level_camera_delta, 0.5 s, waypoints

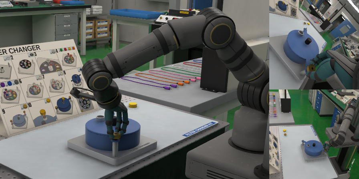R -35 437 1159, -1 100 1, 56 0 83, 19, tips 13 23 104, 20 54 105, 6 55 105. Base. Camera 537, 1 26 97, 100 -4 0

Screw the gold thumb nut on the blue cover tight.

R501499500500400499507t500496500i500504500m500503500 B500500500
